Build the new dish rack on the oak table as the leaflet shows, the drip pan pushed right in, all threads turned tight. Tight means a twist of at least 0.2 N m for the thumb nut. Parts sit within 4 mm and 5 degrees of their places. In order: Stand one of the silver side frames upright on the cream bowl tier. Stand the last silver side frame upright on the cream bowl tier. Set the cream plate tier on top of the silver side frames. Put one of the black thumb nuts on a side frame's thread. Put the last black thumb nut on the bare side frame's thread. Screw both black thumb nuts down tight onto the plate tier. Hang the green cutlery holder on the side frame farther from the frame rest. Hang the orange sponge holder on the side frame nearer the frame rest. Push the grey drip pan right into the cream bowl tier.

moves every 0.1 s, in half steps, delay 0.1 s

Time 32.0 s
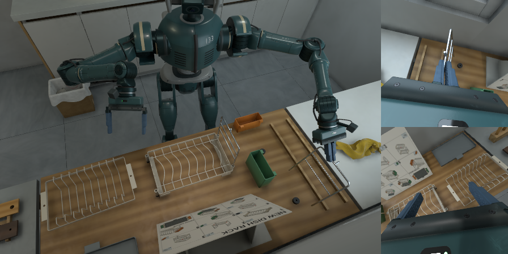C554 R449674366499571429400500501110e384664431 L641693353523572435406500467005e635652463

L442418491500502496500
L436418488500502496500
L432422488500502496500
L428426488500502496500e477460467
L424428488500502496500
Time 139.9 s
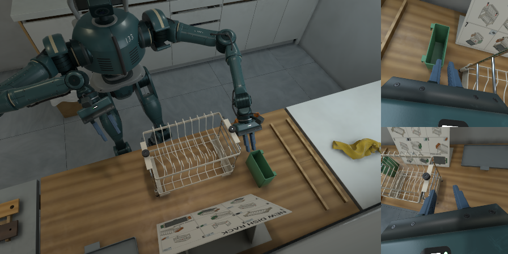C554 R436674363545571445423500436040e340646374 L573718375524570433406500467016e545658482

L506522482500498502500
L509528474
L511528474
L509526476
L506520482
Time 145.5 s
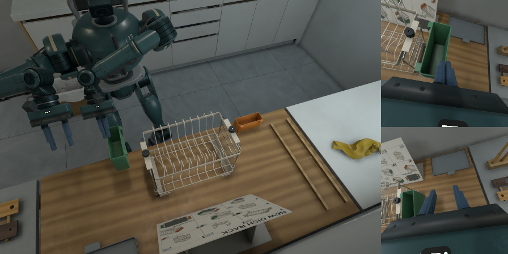C554 R404661344524571434406501467040e320648385 L429686362523571433406499467002e478620432

R500500500 L547586457e519550478
L571570480500500500500e540532491
L580550496
L568530508
L548516511
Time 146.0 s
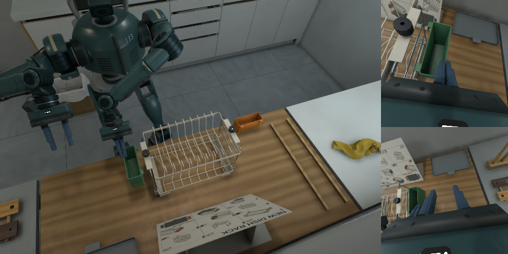C554 R404661344524571434406501467040e320648385 L443702357522571433405499467002e484628430

L526506509
hold
hold
hold
L502500500
L506500500
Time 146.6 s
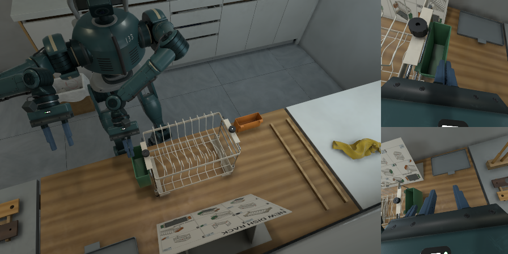C554 R404661344524571434406501467040e320648385 L448704358523571433406499467002e490628431

L508502500
L508504500
L506506502
L502506502
L502508502500500500500
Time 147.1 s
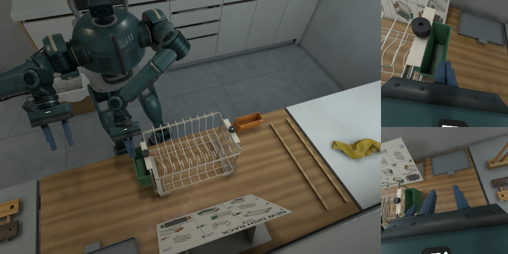C554 R404661344524571434406501467040e320648385 L449705359522571433405499468002e491628431

L502510500
L502510500
L500508500
L500508500
L500508500
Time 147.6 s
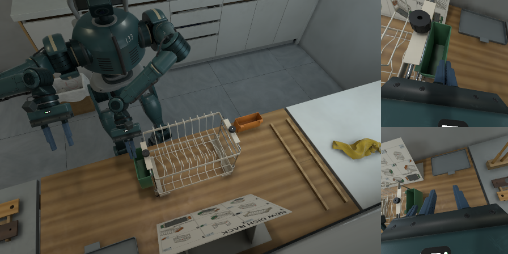C554 R404661344524571434406501467040e320648385 L449707359522571433405499468002e491630431

hold
L500502500
hold
hold
L500500500500500500513
hold
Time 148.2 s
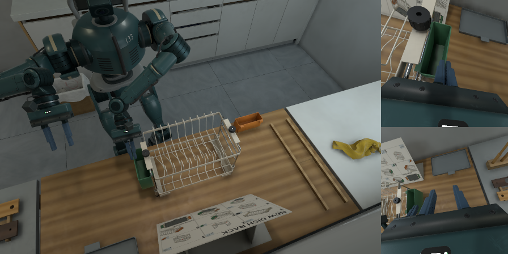C554 R404661344524571434406501467040e320648385 L449708359522571433405499468002e491631430

hold
hold
hold
hold
L498488514
L491472528e502472512
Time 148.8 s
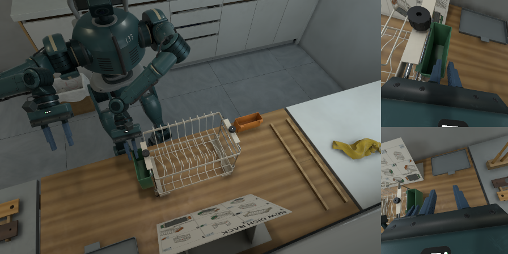C554 R404661344524571434406501467040e320648385 L449708360522571433405499468015e491630431

L487458538e502460518
L485450546500498500500e501458520
L491444554502492500500e503454524
L496436560502488502500e503452530
Re500494502 L512434564502482502500
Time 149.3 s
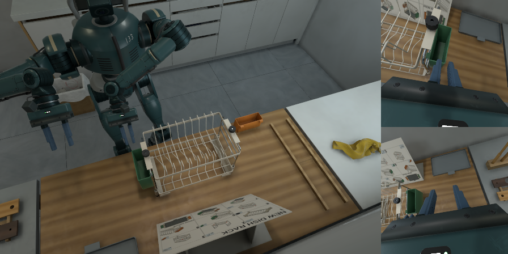C554 R404661344524571434406501467040e320648385 L446693373525571434407499463015e492618437

L532438567504476502500
L558450564504472502500
L579464558504472502500
L593480554506472502500
L601494551506470502500e559490550
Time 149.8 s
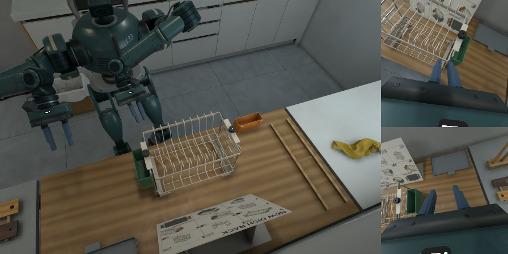C554 R404661344524571434406501467040e320647386 L463681390538574444418498443015e503609449

L603506549504470502500e559496552
L603512547504472502500e561502552
L601516547504474502500e561508554
L601518547504474502500e559514554
L599520547504472504500e557518555
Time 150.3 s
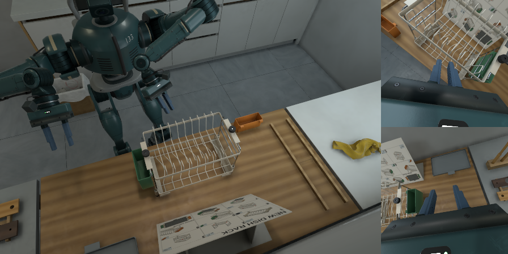C554 R404661344524571434406501467040e320647386 L488684401547577457433499425015e516609460

L599522547502472504500e555522557
L599526547502472502500e551526559
L599528545504472502500e547530559
L595530544504472504500e551544559
L595530542502472504500e558570562
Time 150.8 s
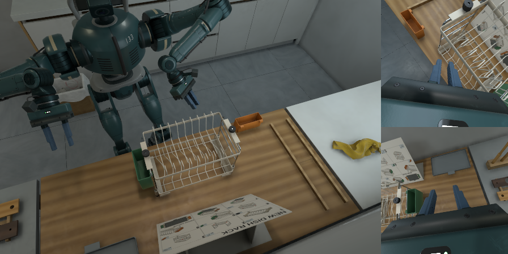C554 R404661344524571434406501467040e320647385 L517692415554580474458499409015e534619480

L595534542502470504500e554578561
L595536540502468504500e543576559
L595536538502468504500
L595540536500468504500e521556551
L591544532500466506500e515550538
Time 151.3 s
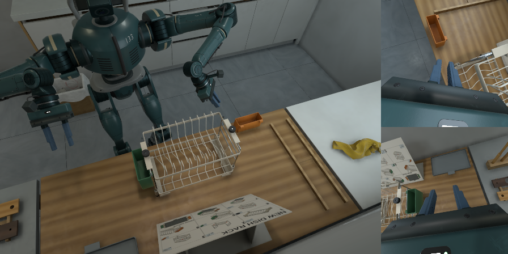C554 R404661344524571434406501467040e320647386 L541701425556582490483499402015e543635493

L587550528500464506500
L582554518500462506500
L574560512500462506500
L564564506500466504500
L554564503500468504500
